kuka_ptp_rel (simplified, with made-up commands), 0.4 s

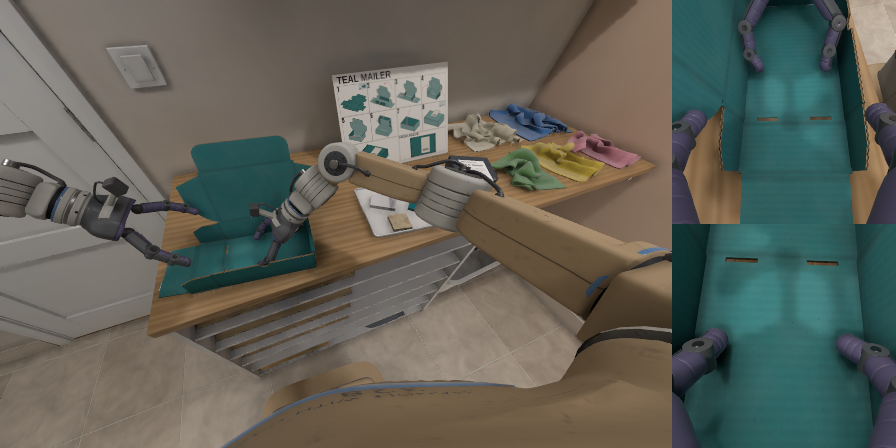R joints 71 5 -70 64 -61 -2 140, 456 74 17, 4 68 -74, 100 -6 0, 79, tips 0 -50 146, 0 47 146. L joints 88 45 -79 77 -69 34 128, 465 192 115, 0 -73 -68, -100 2 -3, 118, tips 0 69 146, 0 -66 147. Torso joints 465. Base. Camera 99 -23 481, 63 -18 -76, -28 -96 0

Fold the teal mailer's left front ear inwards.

R: PTP_REL {A1 0.10, A2 -0.03, A3 0.00, A4 -0.24, A5 -0.05, A6 0.18, A7 -0.09}
R: GRIP(81.2)
R: SET_thumb({thumb_x 0.0, thumb_y 0.8, thumb_z 1.1})
R: SET_index({index_x 0.0, index_y 0.9, index_z 0.6})
L: PTP_REL {A1 -12.75, A2 12.44, A3 7.43, A4 16.31, A5 7.21, A6 -9.89, A7 14.37}
L: GRIP(120.2)
SET_base({forward 0.1, left 0.0, turn_left -0.05})
